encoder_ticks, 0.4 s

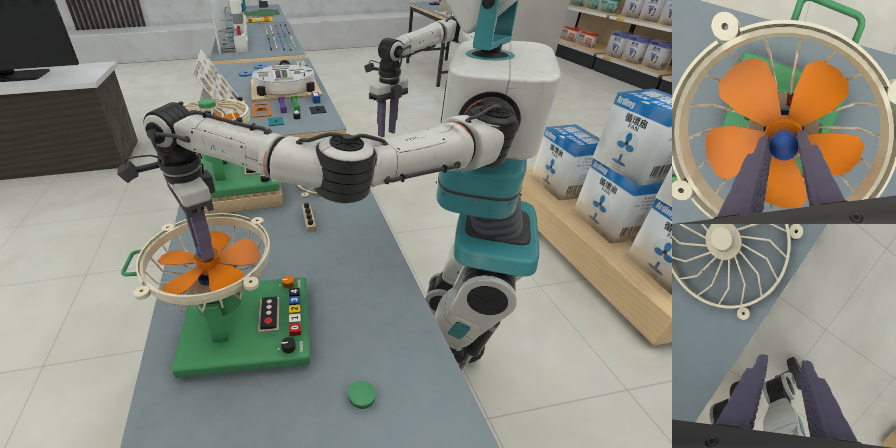R joints 116 68 -115 127 -83 84 -90, 352 -285 211, 0 0 -100, -55 -83 0, 38. L joints 98 55 -92 58 91 -96 57, 543 484 251, 0 0 -100, 80 -60 0, 31. Torso joints 385. Base. Camera 72 980 756, 28 -76 -59, -94 -33 -2
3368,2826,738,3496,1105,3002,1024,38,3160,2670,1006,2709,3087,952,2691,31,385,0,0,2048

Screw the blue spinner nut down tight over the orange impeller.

3358,2826,731,3497,1092,2990,1025,38,3134,2676,1037,2722,3066,954,2107,0,393,0,0,2048
